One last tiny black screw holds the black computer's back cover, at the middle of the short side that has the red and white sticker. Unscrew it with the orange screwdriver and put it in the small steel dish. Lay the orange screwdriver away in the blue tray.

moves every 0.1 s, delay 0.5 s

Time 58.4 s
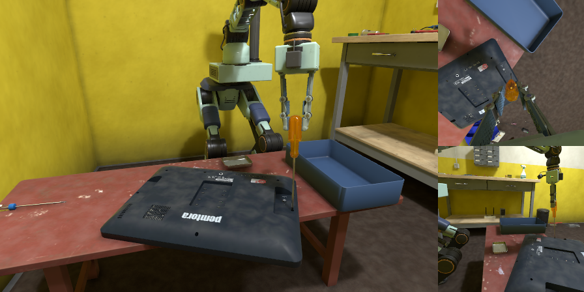C521 R548546414503599485593492465032e529459509

R497502495499446509500
R498502495498446509500
R499502495498444509500
R500502495498445509500
R501502495498445509500
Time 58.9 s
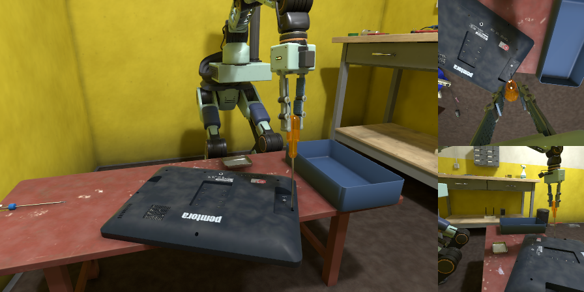C521 R545546414503599486577507564032e525461508

R503502495498445508500
R503502495499444508500
R505502497499446508500
R505502498498449507500
R503503499499467504500
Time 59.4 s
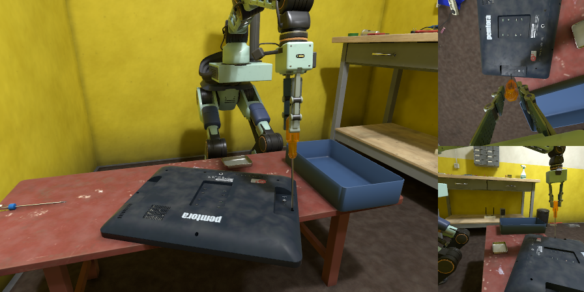C521 R545546412502599486483514597032e526467507

R501503499500488501500
R501503499500498500500
hold
hold
R500500500
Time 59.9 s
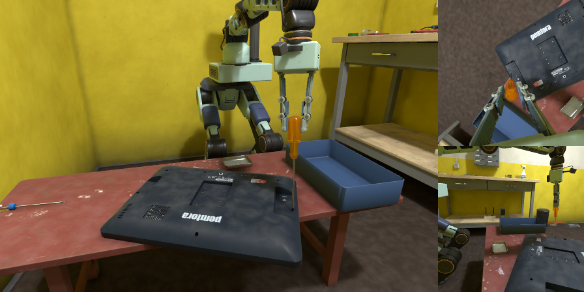C521 R546546410501599486407507536032e528473506

R499497500500504499500
R497494500500523496500
R495493501501543493500
R495496503501551492500
R496499504501553492500
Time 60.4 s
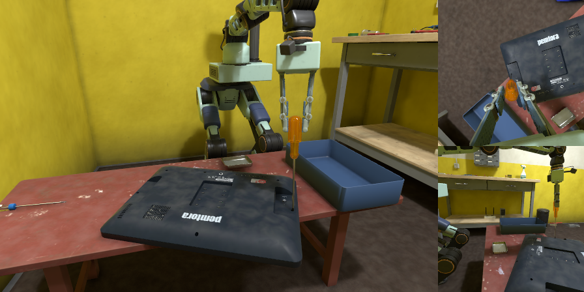C521 R547546410502599486404505526031e529474506

R496499506501553492500e491484502
R496500506502553492500e492487504
R498500506502553492500e495488504
R499500507502554492500
R499500506501553492500
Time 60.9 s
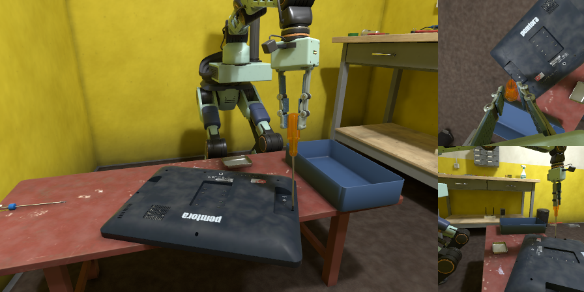C521 R545544410502599485432512572031e526469507

R501500506501553492500
R502500506502553492500
R502500506502553492500
R502499505501554492500
R503500503501553492500
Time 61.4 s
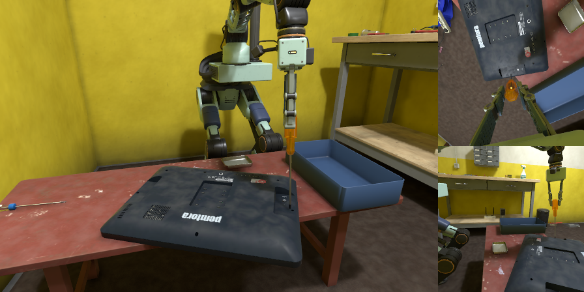C521 R543544414502599486528513595031e523461508

R504500501501553492500
R504500500501553493500
R505499499501553492500
R504499498501554492500
R503499498501553492500
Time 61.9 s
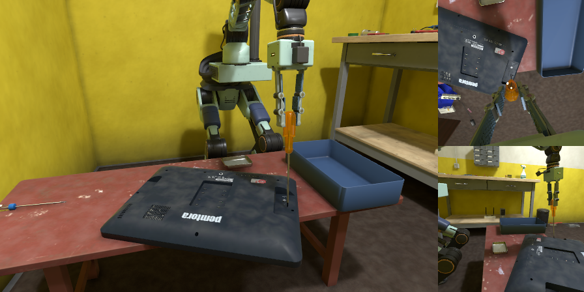C521 R544544417502599486597501525031e525455510

R503499497501553492500
R502499496501553492500
R501499495501553492500
R501499495501553492500
R500499495501554492500
